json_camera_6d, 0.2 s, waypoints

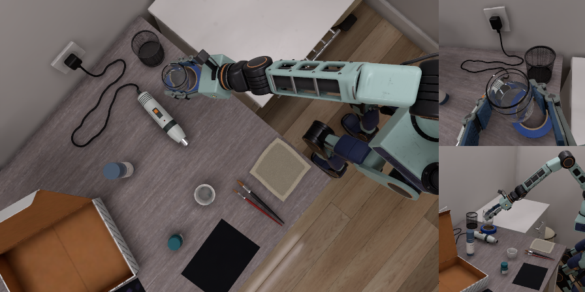R -121 -185 925, -76 -11 64, 18 -98 6, 69. Camera 1047, 1 -4 -100
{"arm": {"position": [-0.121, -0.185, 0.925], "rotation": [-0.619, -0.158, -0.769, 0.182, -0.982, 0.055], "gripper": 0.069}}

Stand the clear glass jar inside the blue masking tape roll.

{"arm": {"position": [-0.115, -0.207, 0.949], "rotation": [-0.609, -0.195, -0.769, 0.250, -0.967, 0.046], "gripper": 0.052}}
